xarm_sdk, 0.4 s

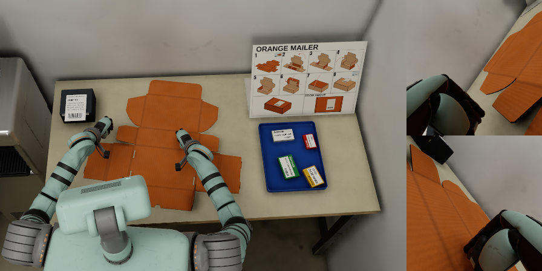R 567 -87 12, 31 16 -94, 83 44 35, 0, tips 17 37 68, 14 40 105, 5 37 63. L 574 171 55, 33 -10 -94, -90 28 -34, 0, tips 17 -37 67, 14 -40 105, 5 -37 63. Base. Camera -238 -185 1572, 47 1 -88, 6 -100 3
right.set_servo_cartesian([567.2, -87.0, 11.8, 159.4, 0.2, 118.0])
right.set_gripper_position(0)
right.move_thumb(17.4, 37.3, 67.7)
right.move_index(14.5, 40.0, 104.5)
right.move_middle(5.3, 36.7, 62.7)
left.set_servo_cartesian([574.0, 170.6, 55.3, -159.9, 0.3, -107.0])
left.set_gripper_position(0)
left.move_thumb(17.4, -37.2, 67.3)
left.move_index(14.4, -40.4, 104.7)
left.move_middle(5.0, -36.5, 62.6)
base.move(0.0, 0.0, 0.0)

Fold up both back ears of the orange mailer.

right.set_servo_cartesian([566.6, -88.2, 4.5, 159.9, 0.2, 117.9])
right.move_thumb(18.1, 37.1, 68.6)
right.move_index(14.4, 41.1, 104.6)
right.move_middle(5.3, 36.6, 62.6)
left.set_servo_cartesian([575.0, 165.6, 17.2, -159.9, -7.5, -107.0])
left.move_thumb(18.0, -36.6, 68.0)
left.move_index(14.3, -39.7, 104.8)
left.move_middle(5.2, -37.0, 62.2)
